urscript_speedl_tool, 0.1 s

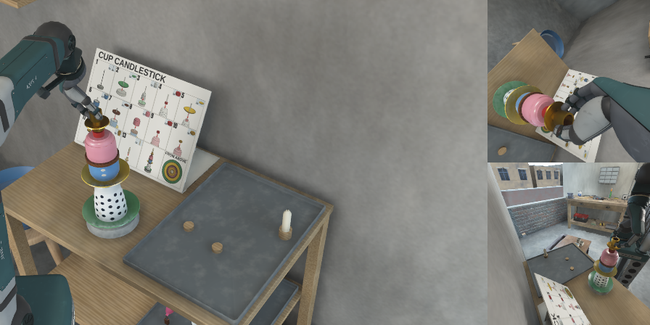R -323 770 1094, 51 86 0, -56 34 75, 26, tips 16 27 124, 23 68 125, 6 67 125. Base. Camera 1121, 2 64 77, 100 -3 0

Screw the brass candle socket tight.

speedl(in_tool([-0.009, 0.001, 0.006, 0.16, 0.66, 0.49]), a=5)
rq_move(226)
set_thumb([0.000, 0.000, 0.000])
set_index([0.000, 0.000, 0.000])
set_middle([0.000, 0.000, 0.000])
set_base([0.000, 0.000, 0.00])
